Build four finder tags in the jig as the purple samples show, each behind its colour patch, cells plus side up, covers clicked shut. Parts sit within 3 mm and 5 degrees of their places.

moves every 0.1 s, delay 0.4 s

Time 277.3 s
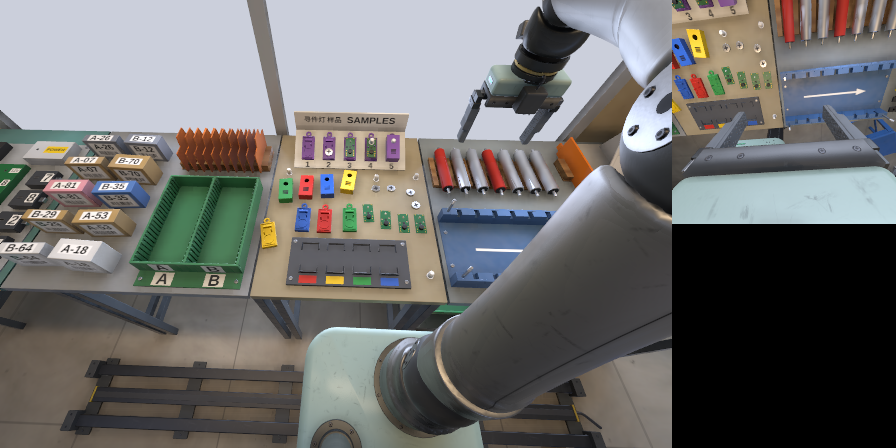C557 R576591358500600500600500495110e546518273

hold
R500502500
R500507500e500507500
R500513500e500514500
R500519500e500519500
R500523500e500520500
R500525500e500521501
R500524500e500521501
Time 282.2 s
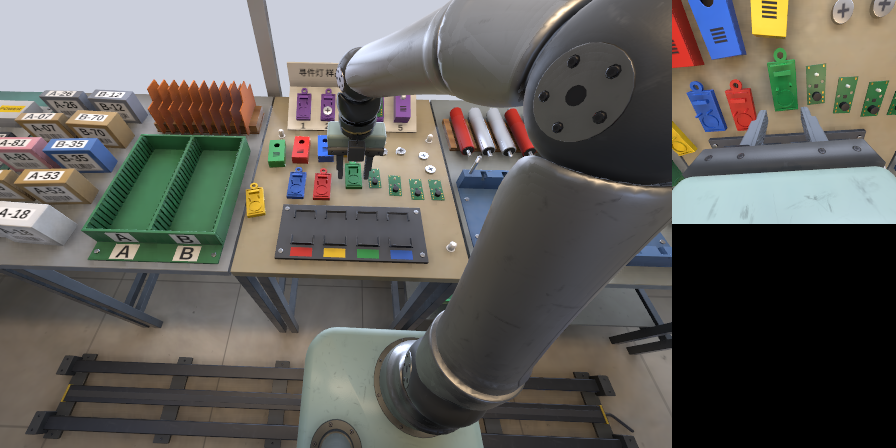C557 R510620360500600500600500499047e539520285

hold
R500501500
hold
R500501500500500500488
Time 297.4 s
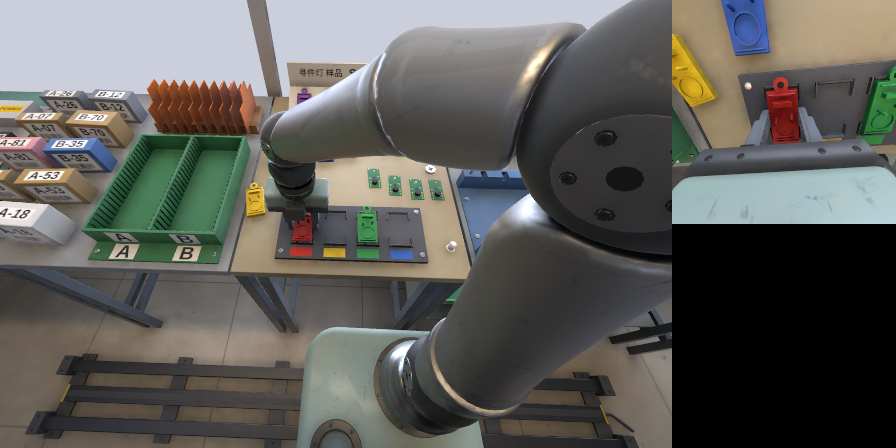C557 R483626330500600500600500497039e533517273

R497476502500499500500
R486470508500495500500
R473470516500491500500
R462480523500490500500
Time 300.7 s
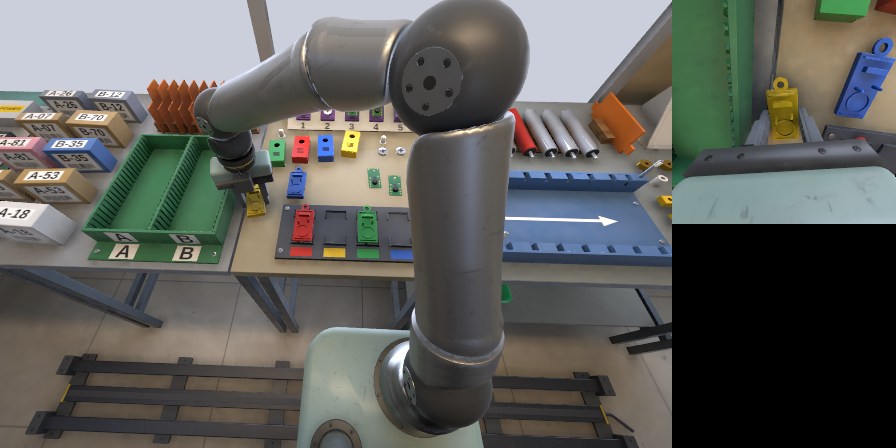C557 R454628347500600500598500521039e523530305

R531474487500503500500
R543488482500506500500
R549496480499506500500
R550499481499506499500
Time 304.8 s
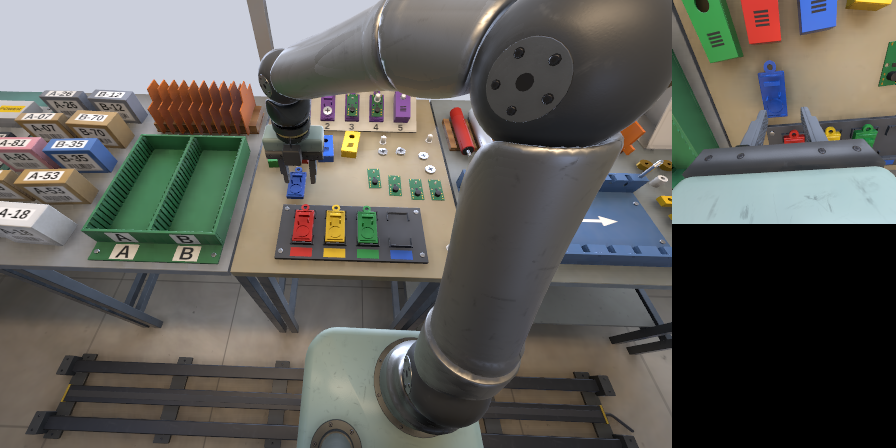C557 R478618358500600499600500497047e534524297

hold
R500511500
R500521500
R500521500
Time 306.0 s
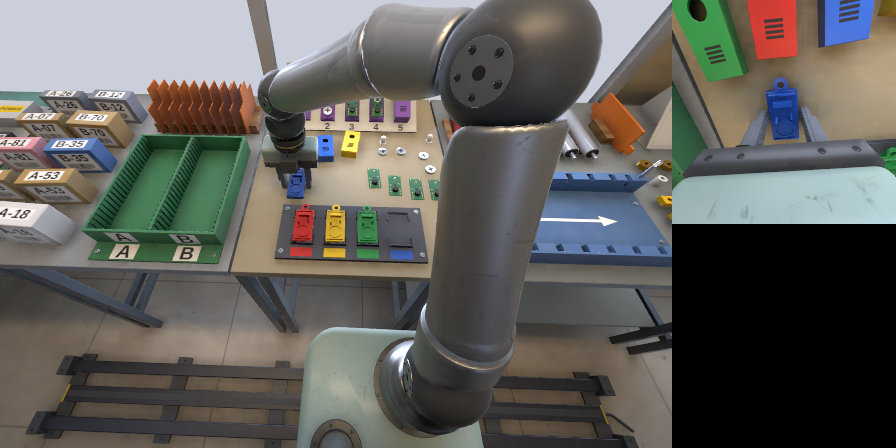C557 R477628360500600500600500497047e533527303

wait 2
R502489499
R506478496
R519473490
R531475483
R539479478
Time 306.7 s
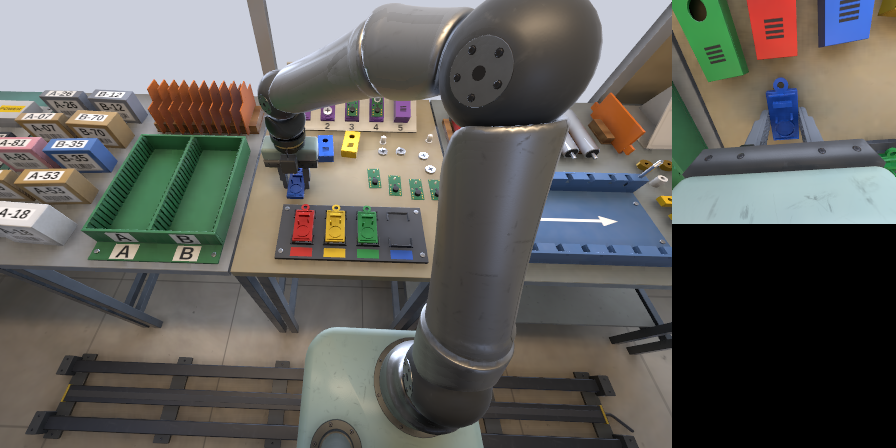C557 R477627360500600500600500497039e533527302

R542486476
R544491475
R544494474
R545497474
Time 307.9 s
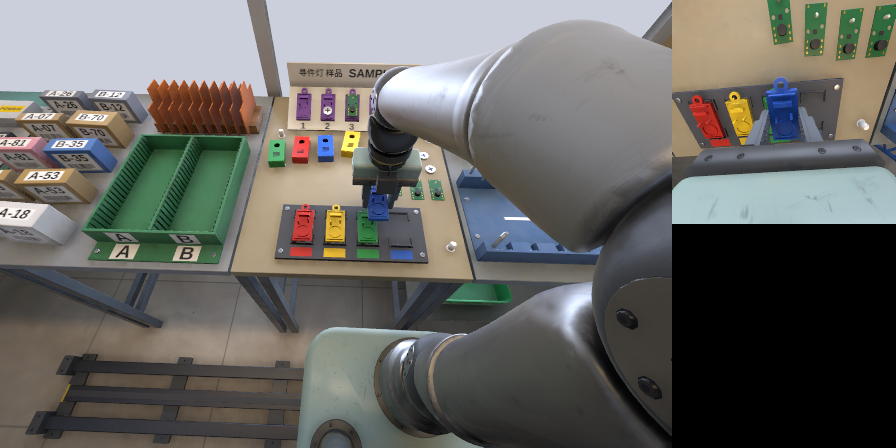C557 R525614333499600500600501497039e531517250

R502503500
hold
hold
hold
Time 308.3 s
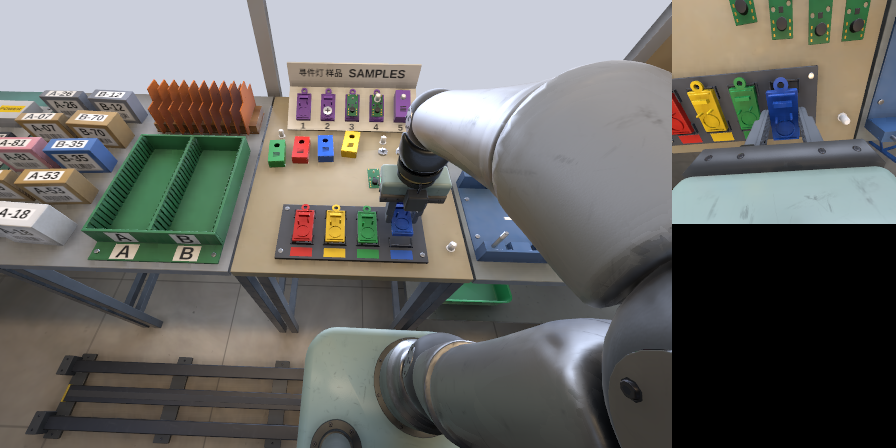C557 R534617328500600500600500497039e530517248

R500511500
R500521500
R500520500
R500513500
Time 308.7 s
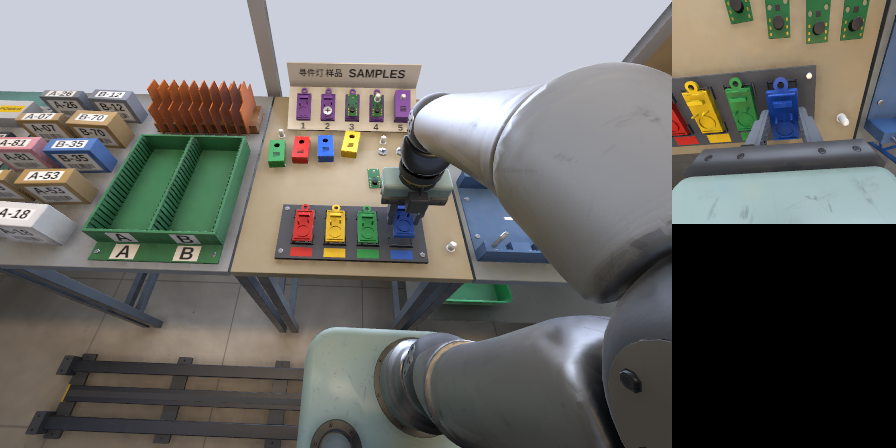C557 R534618328500600500600500497039e531517248

R500507500
hold
hold
R500500500500500500510
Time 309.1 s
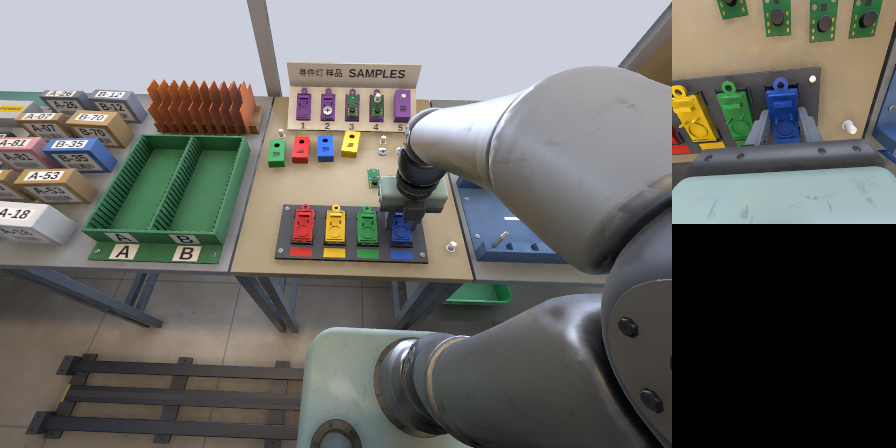C557 R534625328500600500600500497039e533516253

R500500500500500500508
R500499500
R500497500
R500489500
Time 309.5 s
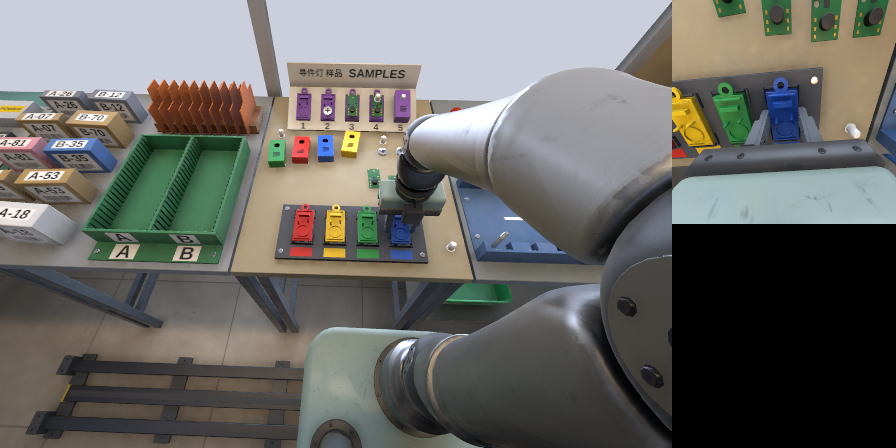C557 R534626328500600500600500497042e533516254

R501481503500499500500
R508479515500496500500
R516481529500492500484
R522488537500491500500
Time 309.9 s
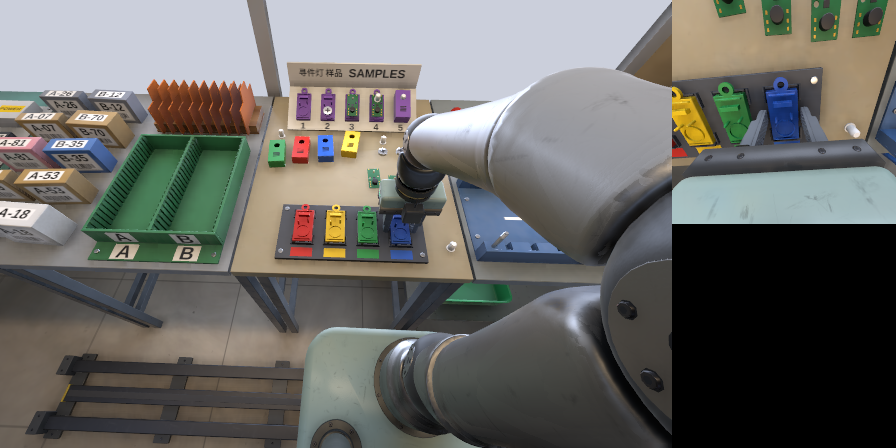C557 R534625328500600500600500497047e532516252

R524494540500491500500
R524498542500490500500
R523501541500490500500
R523503541500491500500
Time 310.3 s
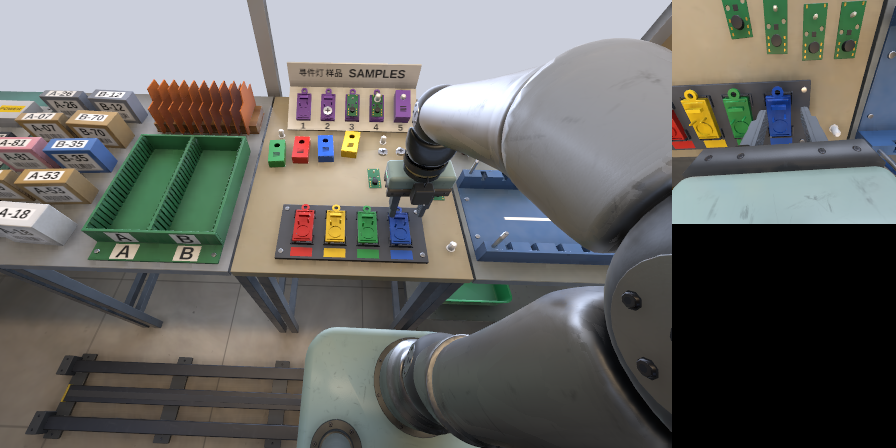C557 R539616337500600500600500505031e535516259

R523504541501491499500
R522506537501490499500e522510533
R518507531501491500500e520511529
R513506523501495500500
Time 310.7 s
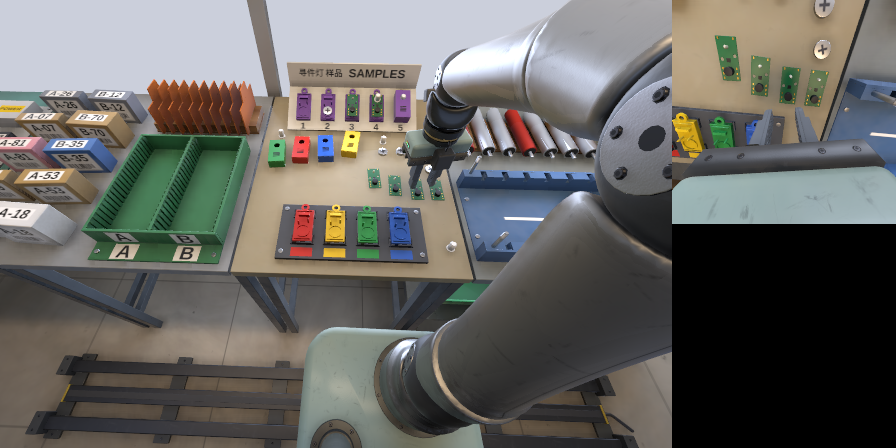C557 R549616355500600499598501520031e544518277

R507504514
R504502506500500500500
R501501502
hold
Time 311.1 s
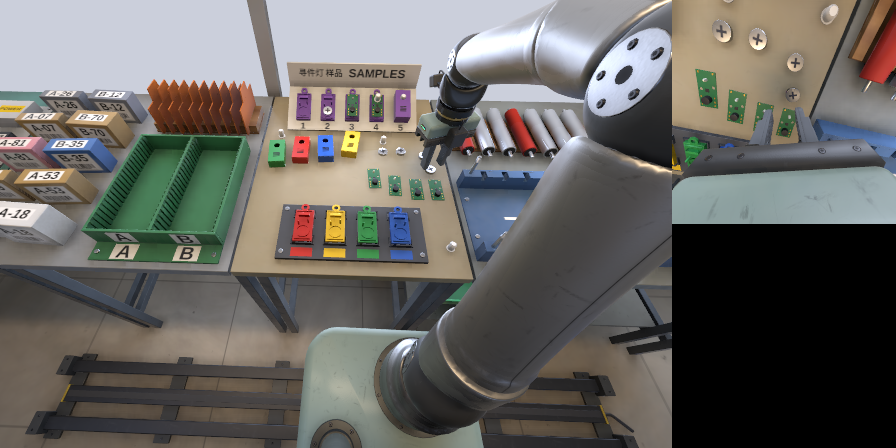C557 R558618370500600500595500533031e552522289

hold
R500510500500499500500
R500519500500498500500
R500520500
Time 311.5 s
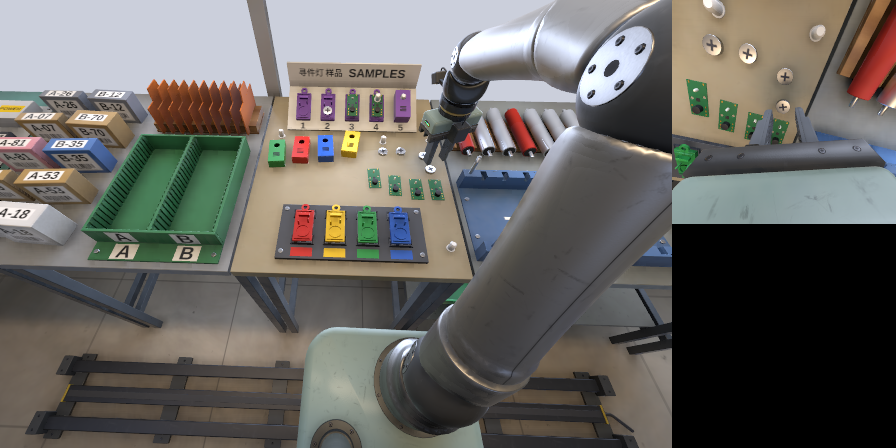C557 R559619373500600500594500533031e553523291

R500514500
R500508500
R500503500
hold
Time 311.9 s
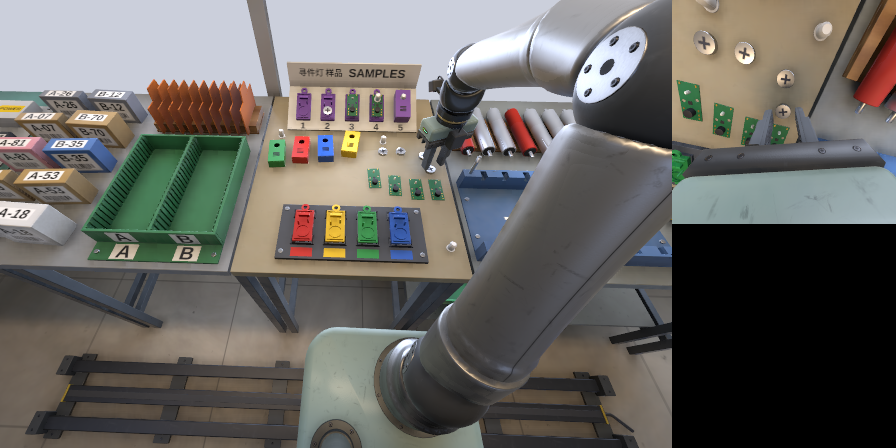C557 R559625373500600500594500535031e554524293

R500500500500500500488
hold
hold
hold
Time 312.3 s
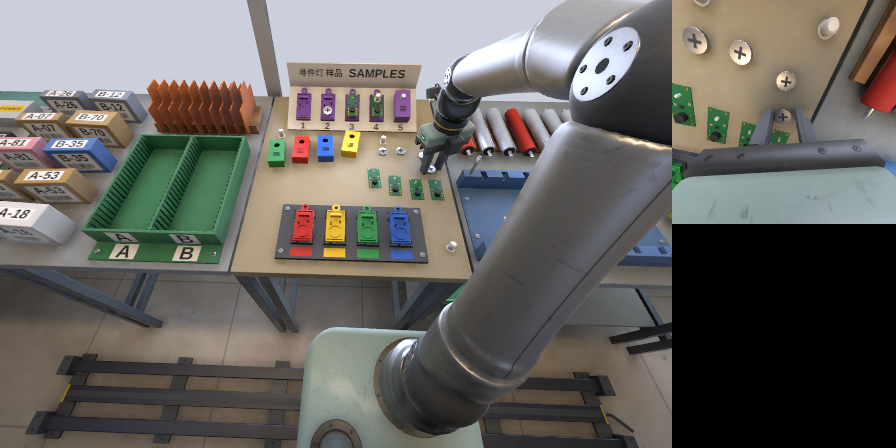C557 R559627373500600500594500535031e554525294

R499489498
R497478494500501500500
R490473481500504500500
R483474468500507500500
R479479460500508500500
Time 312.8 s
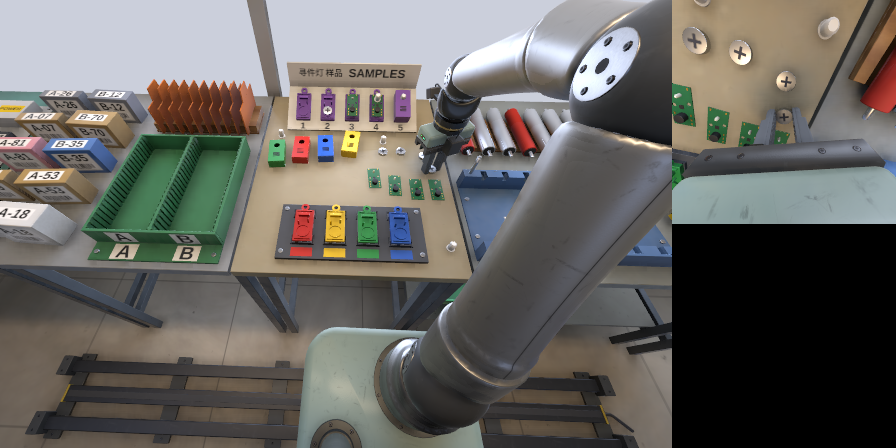C557 R559626373500600500594500535023e554524293

R477487456500508500500
R475493454499508500500
R475496454499508500500
R476500454499508501500
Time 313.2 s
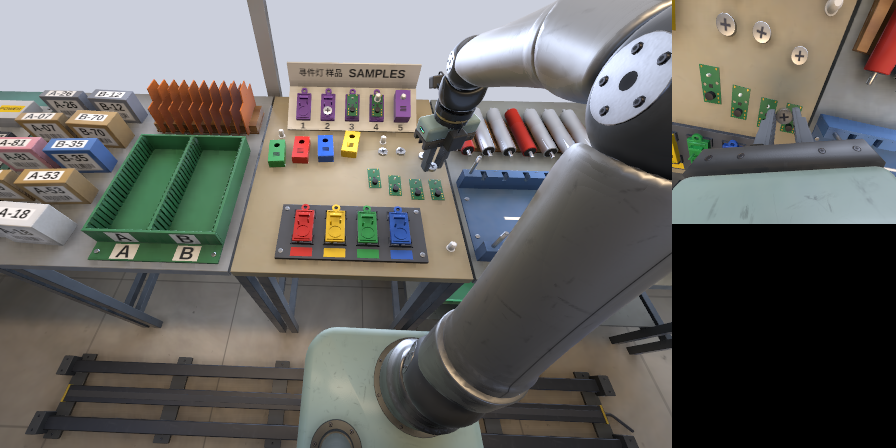C557 R553615361500600501597500526023e546518278

R477503454500508501500
R480506461500509500500
R483507468499509500500
R489507478499508500500
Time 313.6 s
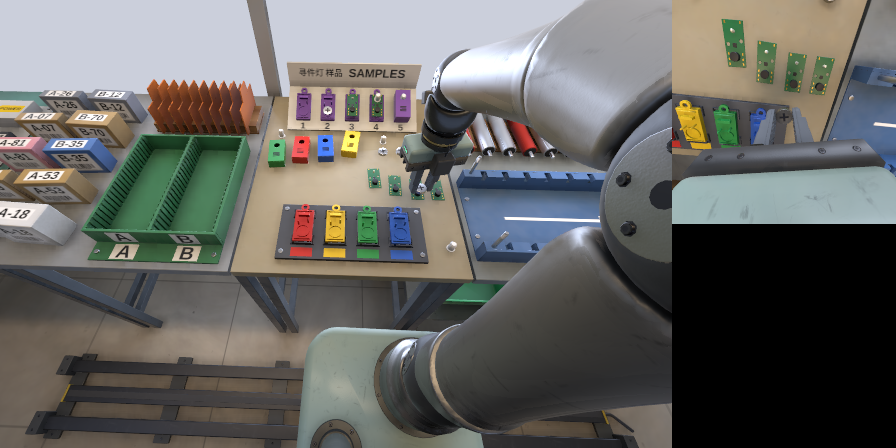C557 R542613340500600500599500514023e535516258

R494506487499507500500
R497505495500505501500
R499504499
R500502500500500500500
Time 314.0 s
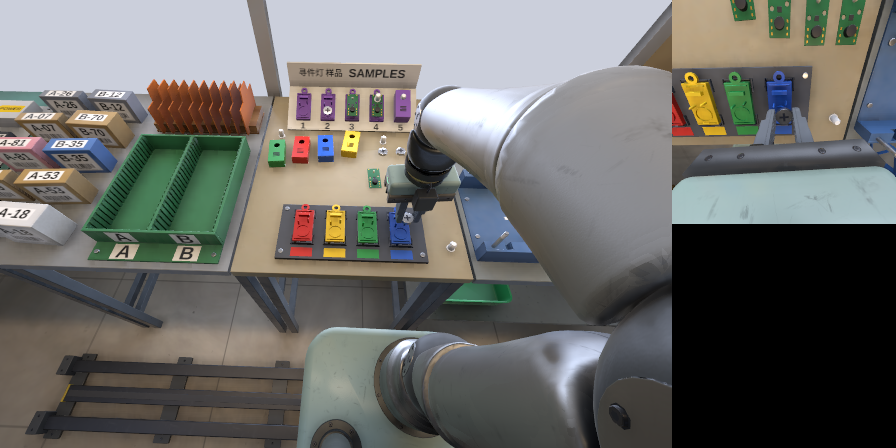C557 R535616326501600500600499501023e528518244

hold
hold
R500507500
R500514500
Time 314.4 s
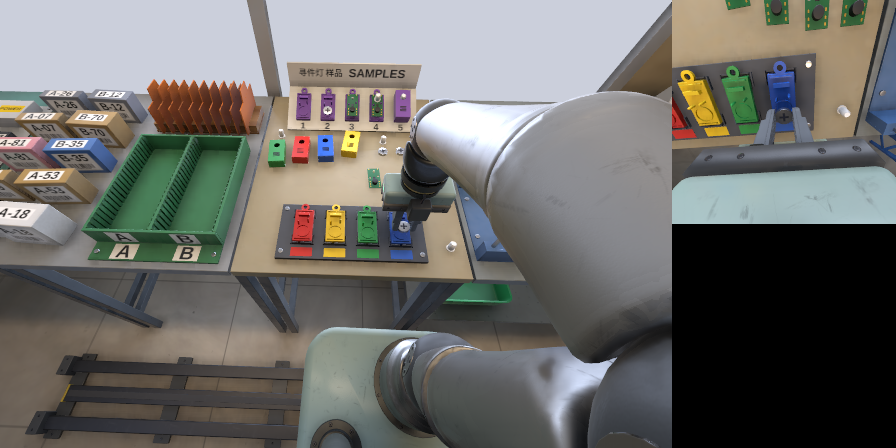C557 R534617324500600500600500497023e528518244

R500515500
R500511500
hold
hold
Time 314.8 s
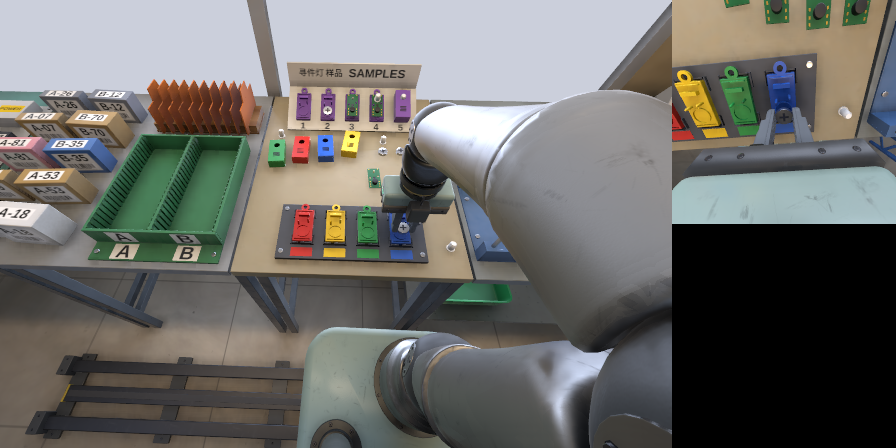C557 R534620324500600500600500497023e529517246

hold
R500502501500500500510
R500501501500500500508
hold
R500497500
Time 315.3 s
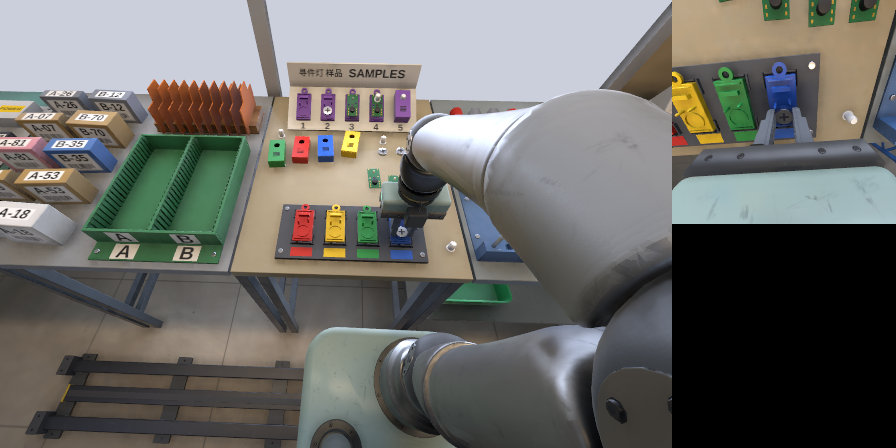C557 R534623324500600500600500497023e529517247

R501489502
R502481506e495501496
R507481520500498500500e502499511
R513484535500495500500
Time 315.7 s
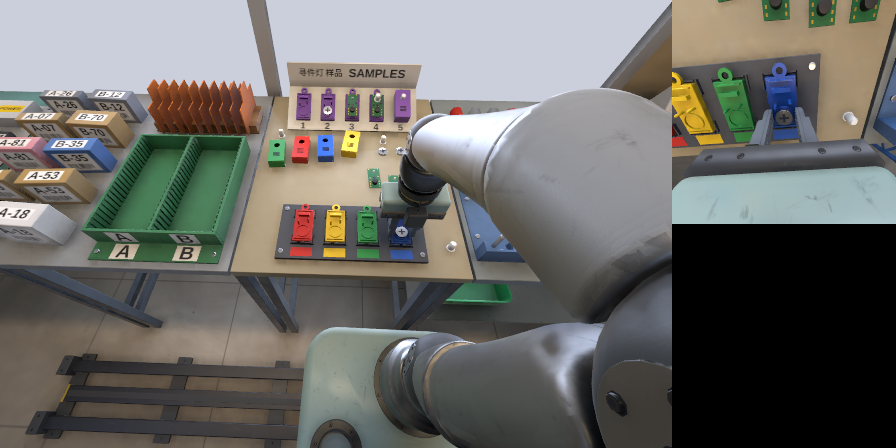C557 R534622324500600500600500497031e529517247

R517490542499495500500
R517494544500495500500
R518498546500494500500
R518500545501494500500
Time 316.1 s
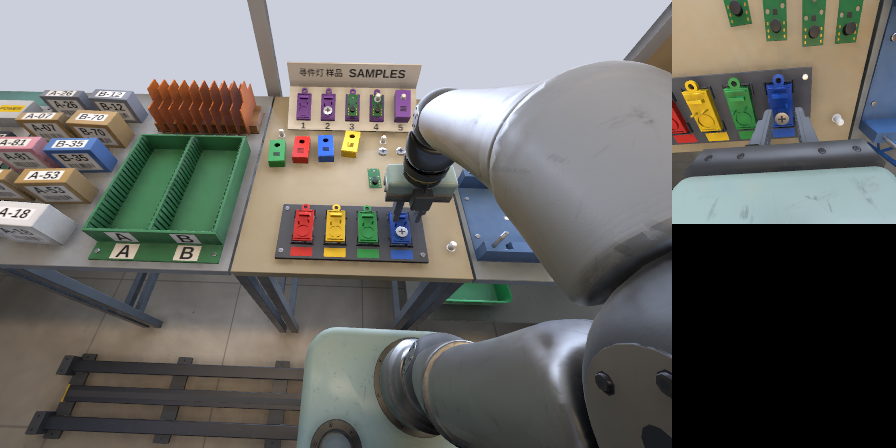C557 R537615333500600500600500500031e531516252

R517502545501495500500
R517503545501495499500
R517506546500495499500
R517507544500495500500
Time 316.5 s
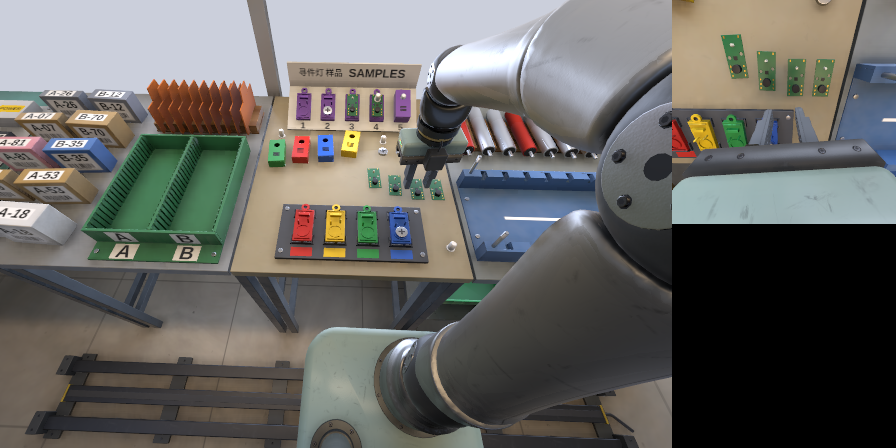C557 R545613353500600500600500509031e541517271

R516509540501495500500
R513509535501495500500
R509508526
R506505515
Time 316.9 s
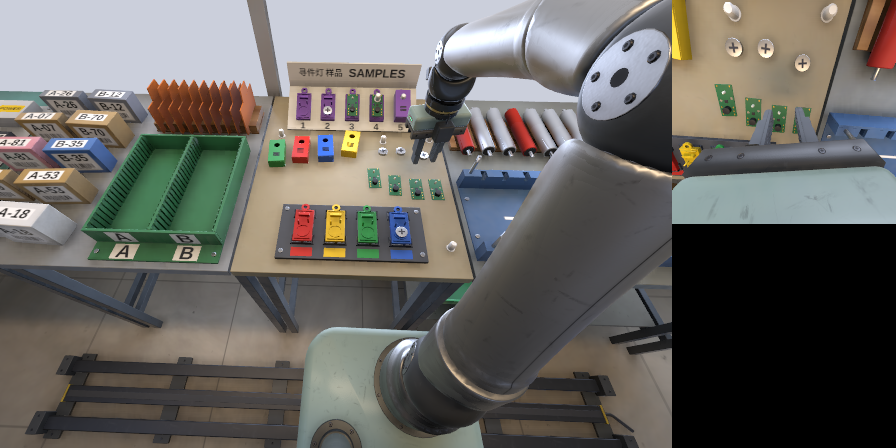C557 R552615373500600499599500517031e551522290

R503502507
hold
hold
hold
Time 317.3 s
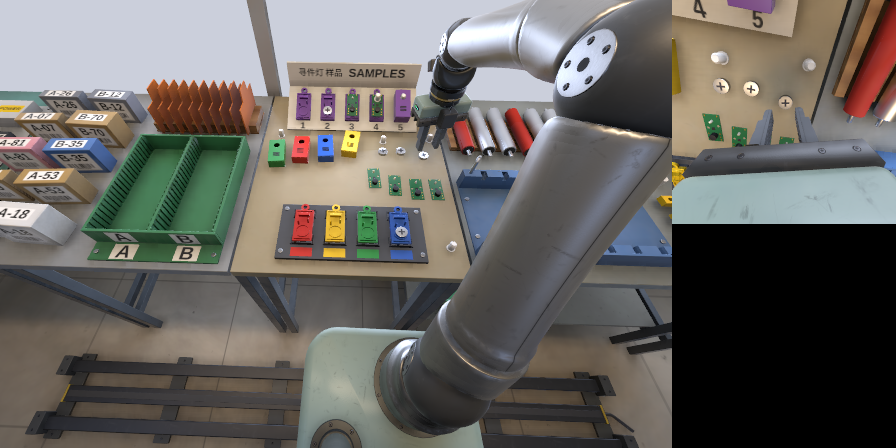C557 R557618385500600500598500521031e555527300

R500503500500505500500
R500507500500509500500
R500517500500506500500
R500524500
R500518501e506504506
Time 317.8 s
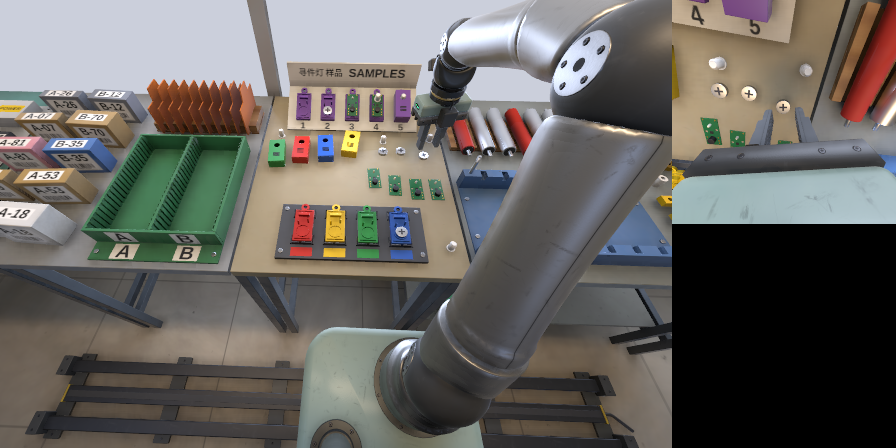C557 R557619385500600500598500520031e555528301

hold
hold
R500500500
R500501500500500500488
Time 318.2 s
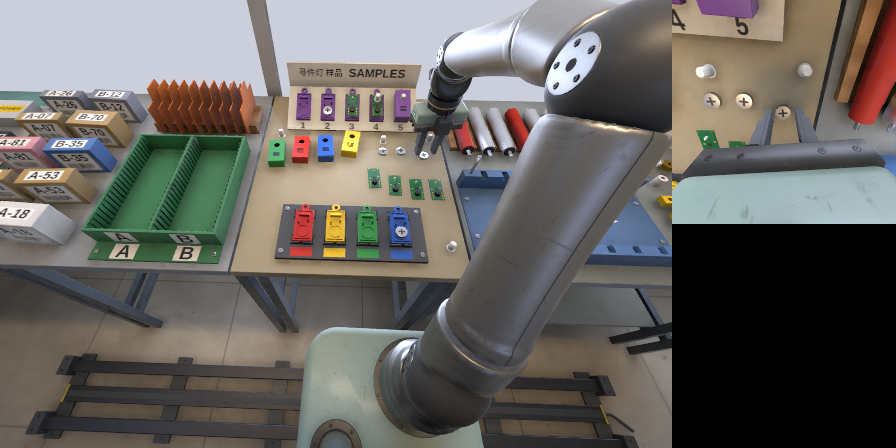C557 R557627385500600500599500513031e557529304

hold
hold
hold
hold
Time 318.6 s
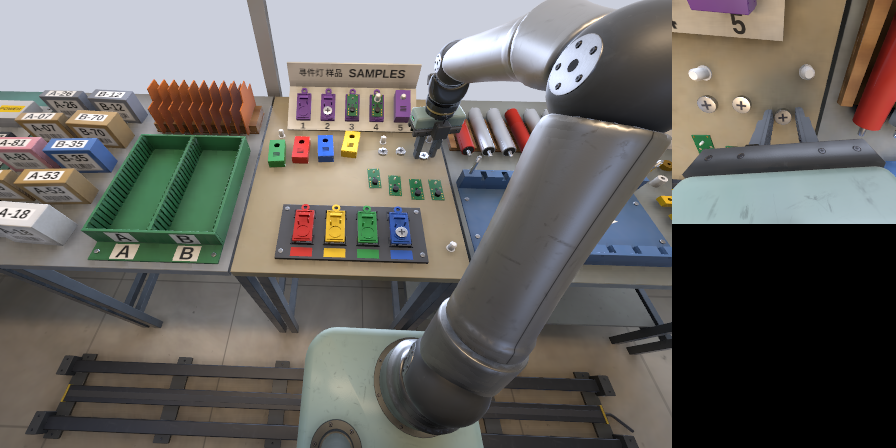C557 R557627386500600500599500513030e557530304

hold
R499490498
R496479494
R489473484500501500500
R481474473500502500500
R476479465500503500500
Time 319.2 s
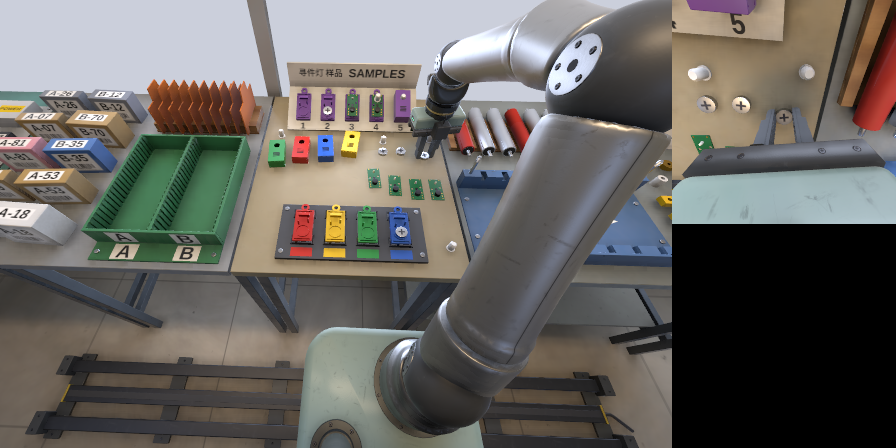C557 R557626385500600500599500513023e557529303

R474485462500503500500
R474490460499503500500
R473493459499502500500
R472496459499502501500
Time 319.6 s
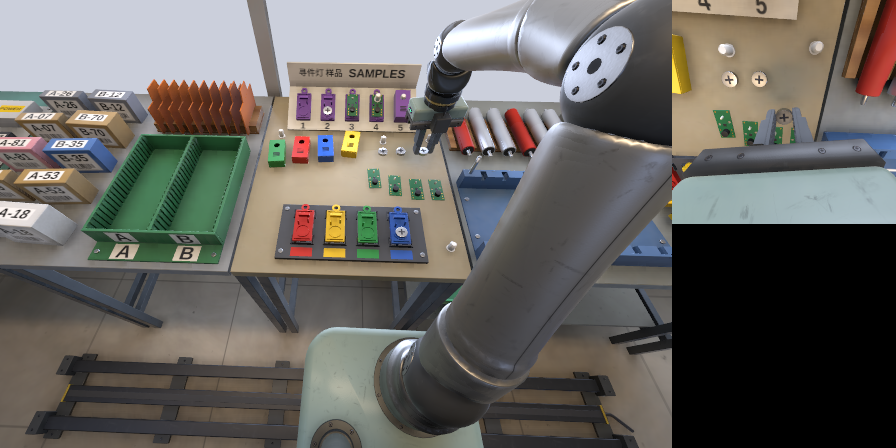C557 R550615375500600501600500510023e550522290

R472497459500502501500
R473499459500503500500
R473501459499503500500
R473504460499502500500
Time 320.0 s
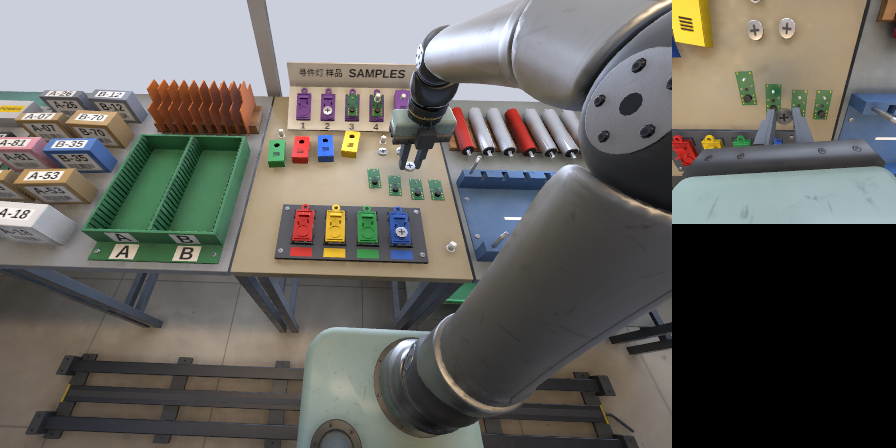C557 R538612356500600500600500506023e541517273

R474506461499502500500
R478507466500503500500
R482508473
R488508482499502501500
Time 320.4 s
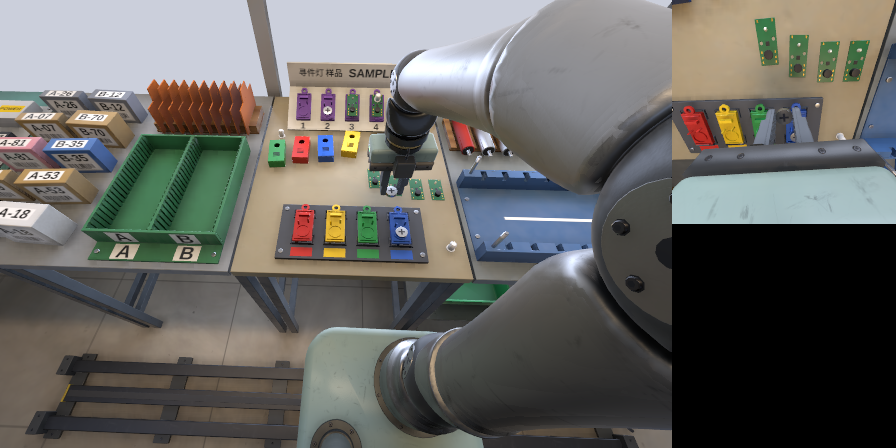C557 R525612338500600500600500502023e533516256

R493507490499503501500
R497505496
R498503499
hold
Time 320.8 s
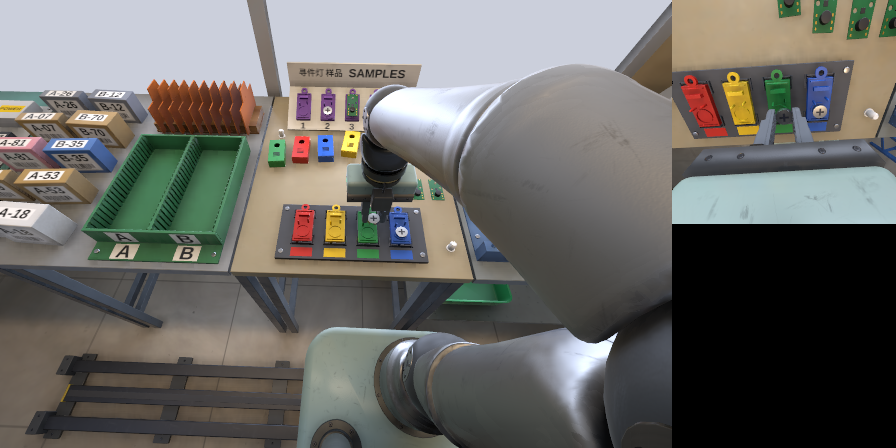C557 R518616326500600500600500499023e530517246

hold
hold
R501508501
R500515501
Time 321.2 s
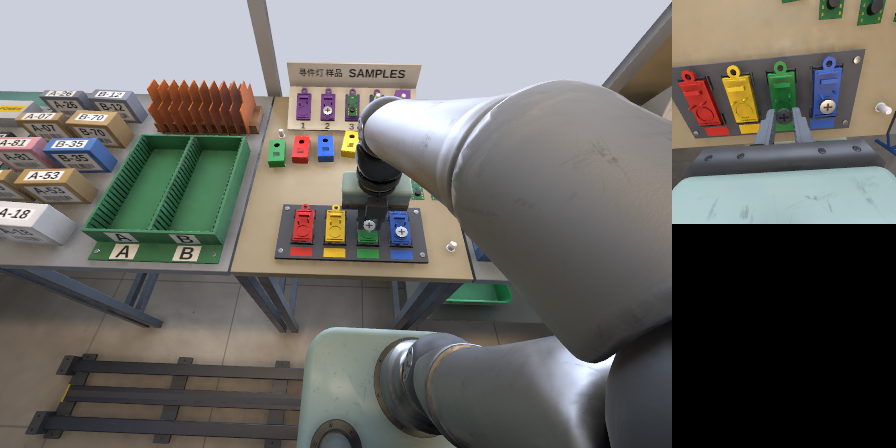C557 R517617325500600500600500497023e530517246

R500515501
R500510500
hold
hold
hold
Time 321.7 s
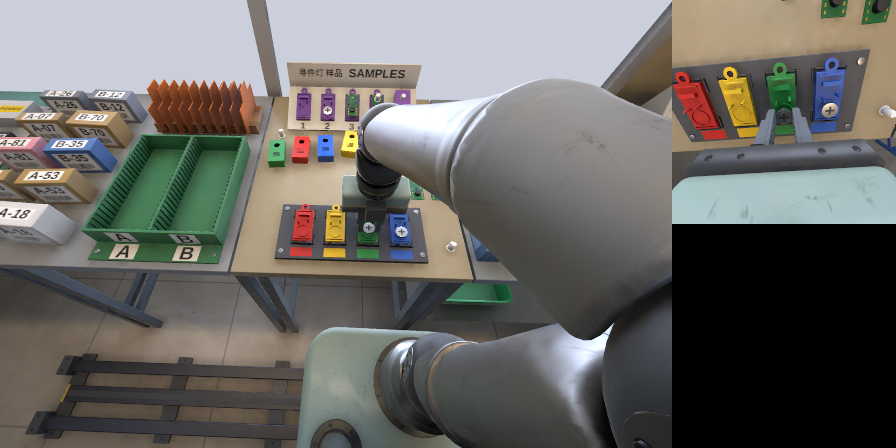C557 R517621325500600499600500497023e531517249

R500502500500500500510
R500501500500500500508
R500500500
R500496500
R501488503
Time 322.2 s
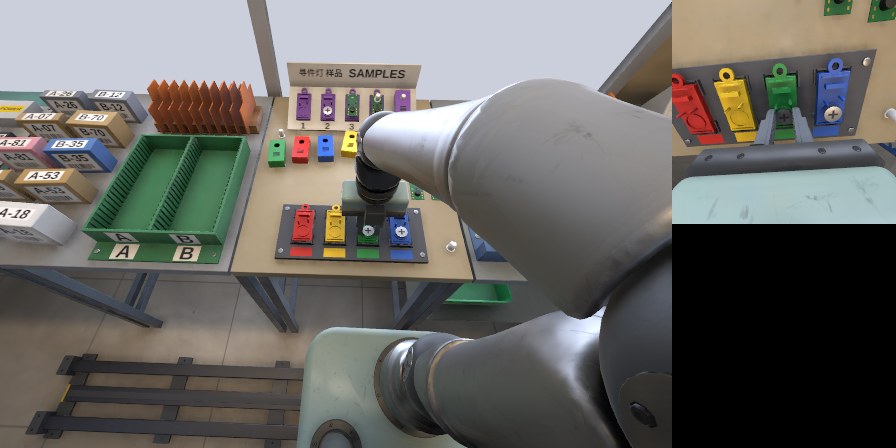C557 R517623325500600500600500497025e531517250

R503481508
R509481522
R515485537
R519491545
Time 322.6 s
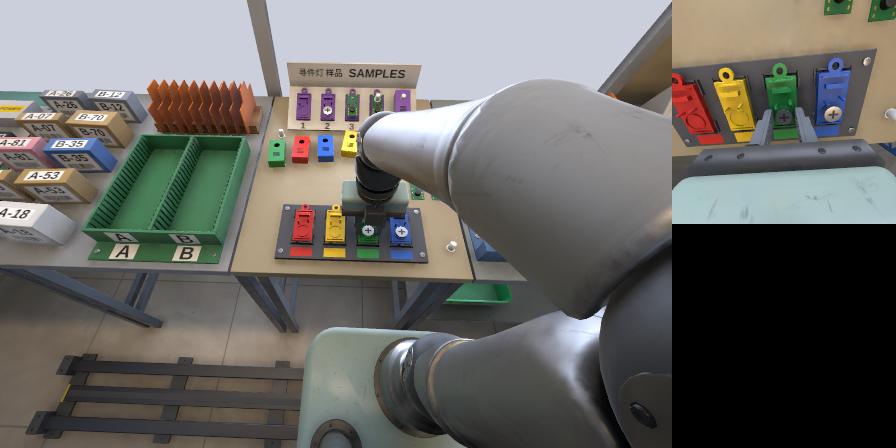C557 R517622325500600500600500497031e531517248

R519495546
R519498547
R519500547
R519502547
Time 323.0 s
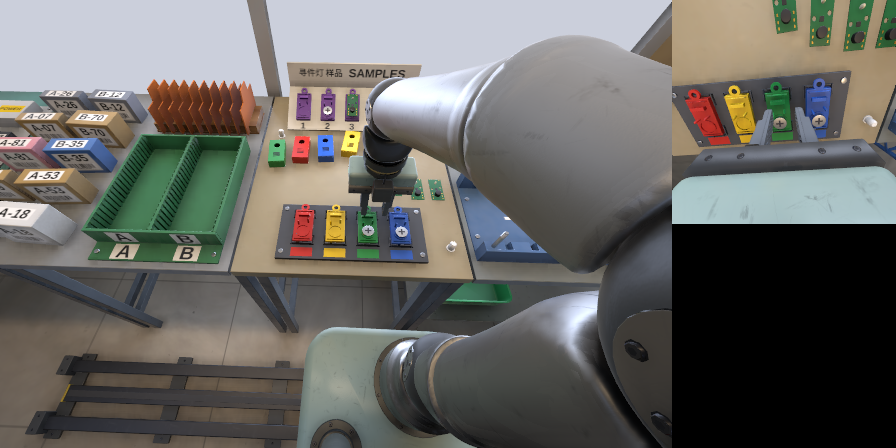C557 R521614337500600500600500497031e534516259

R519503547501501500500e521511542
R519505547
R519507546
R517509543
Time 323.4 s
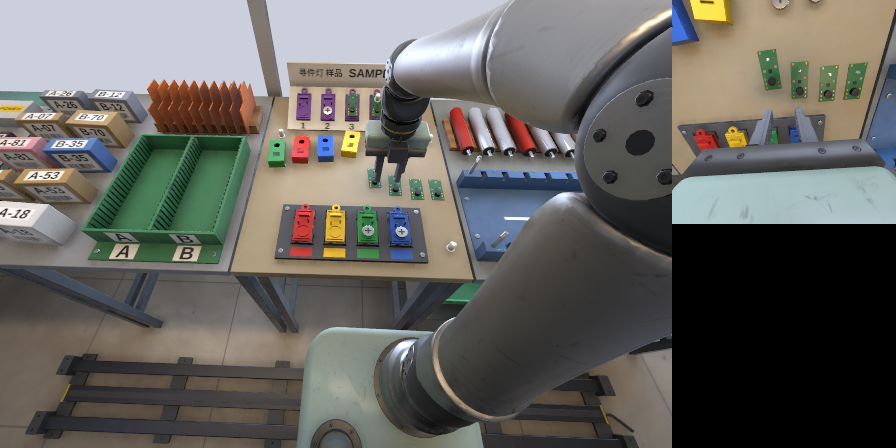C557 R530613358500600499600500497031e542518279

R515509537
R511508527
R506506517
R503502508
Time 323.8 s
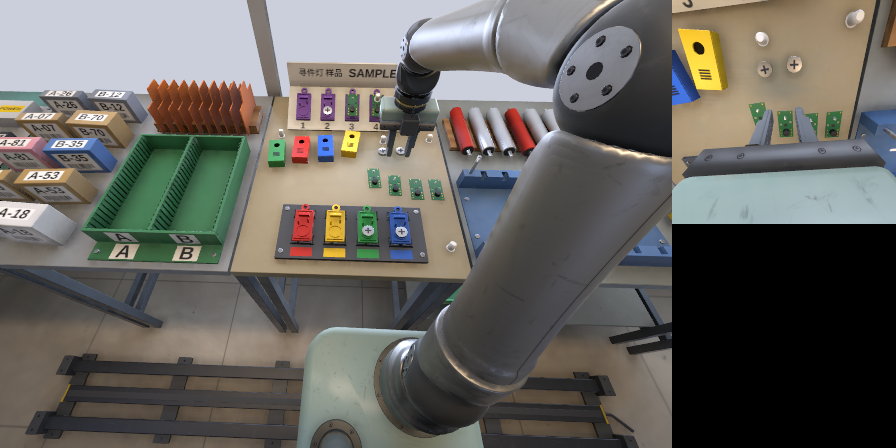C557 R538616379500600499600500496031e551525297

hold
R500500500500501500500
hold
hold
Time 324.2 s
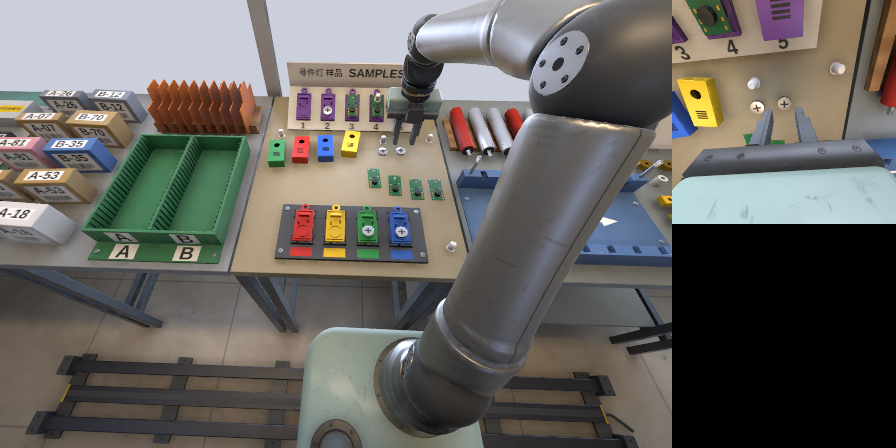C557 R543619389500600500600500496031e553530305

R500509499500502500500
R500519500500504500500
R500520500
R500515499
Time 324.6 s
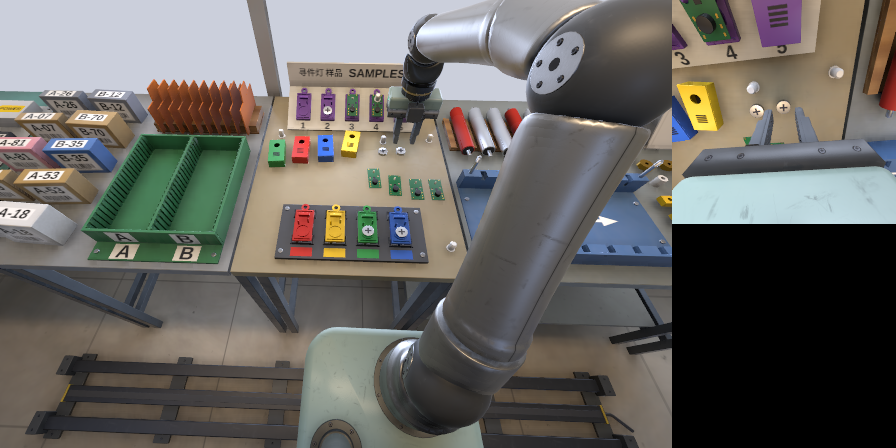C557 R543619390500600500600500495031e553530305

R499508500
hold
hold
R500500500500500500488
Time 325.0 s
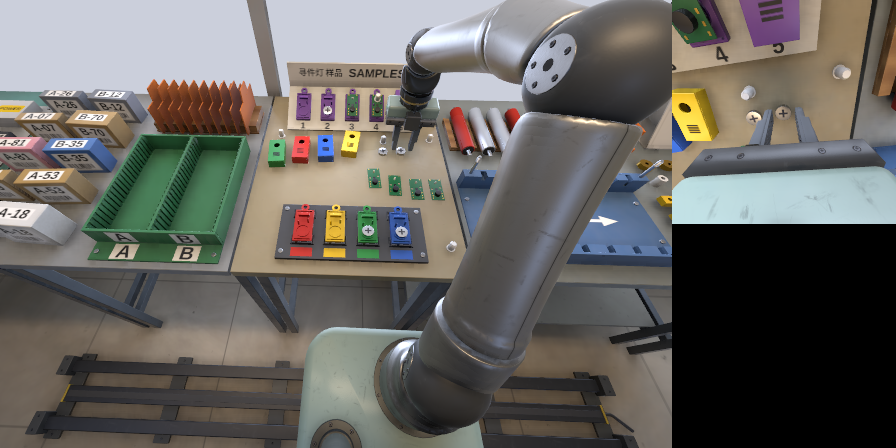C557 R543626389500600500600500492031e553531307

hold
hold
hold
hold
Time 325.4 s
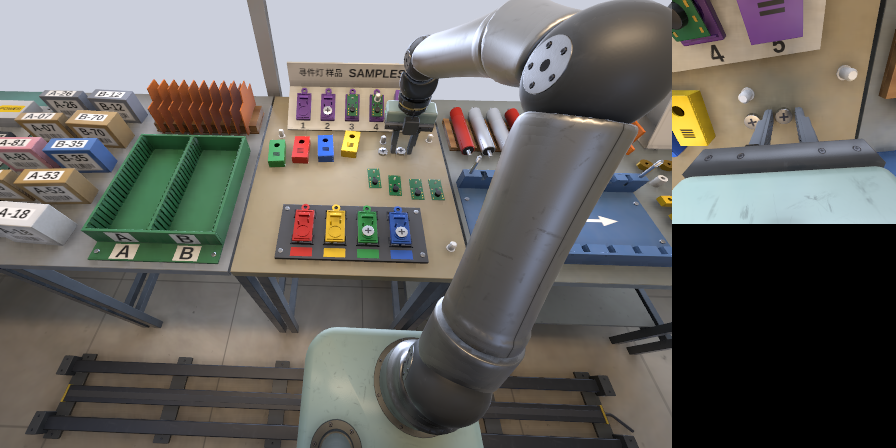C557 R543627389500600500600500492031e553531308

hold
R499489498
R496478494
R488473482
R480474471
R475478463500499499500
